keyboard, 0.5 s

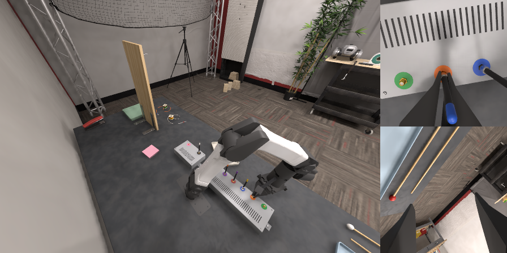R 600 479 -34, 59 67 45, -15 -46 87, 75. L 278 593 248, -26 96 -9, -37 -2 93, 8. Camera 656, 0 64 77, 100 0 0

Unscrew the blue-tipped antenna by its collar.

L> d1 q27 l1 z16
